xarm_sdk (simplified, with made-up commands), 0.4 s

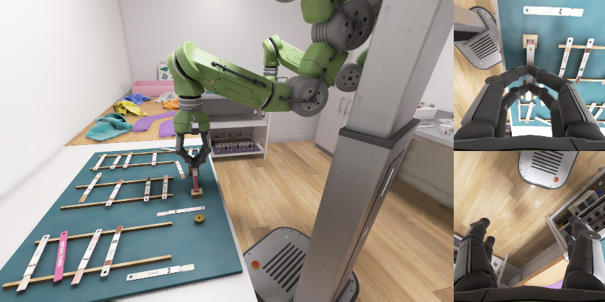R 332 -71 136, 0 0 -100, -28 96 0, 126, tips 18 -74 147, 18 74 147, -18 74 147, -18 -74 147. L 202 397 91, 0 0 -100, 46 89 0, 0, tips 18 5 146, 18 -7 146, -18 -7 146, -18 7 147. Base. Camera -244 660 370, 68 -59 -44, -65 -76 2
right.set_servo_cartesian([332.0, -71.2, 136.0, 179.9, -0.1, -163.7])
right.set_gripper_position(850)
right.move_thumb(18.4, -73.8, 146.7)
right.move_index(18.4, 73.7, 146.7)
right.move_middle(-18.4, 73.7, 146.7)
right.move_ring(-18.4, -73.7, 146.7)
left.set_servo_cartesian([201.9, 397.1, 90.6, 180.0, 0.2, 152.5])
left.set_gripper_position(0)
left.move_thumb(18.5, 5.1, 145.9)
left.move_index(18.4, -7.1, 146.3)
left.move_middle(-18.4, -7.5, 146.3)
left.move_ring(-18.4, 7.3, 146.6)
base.move(0.0, 0.0, 0.0)

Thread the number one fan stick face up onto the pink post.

left.set_servo_cartesian([201.8, 397.4, 65.6, 180.0, 0.2, 152.6])
left.move_thumb(18.4, -5.7, 140.8)
left.move_index(18.4, 11.0, 137.3)
left.move_middle(-18.4, 9.5, 137.2)
left.move_ring(-18.4, -10.6, 137.4)
base.move(0.1, 0.0, 0.0)
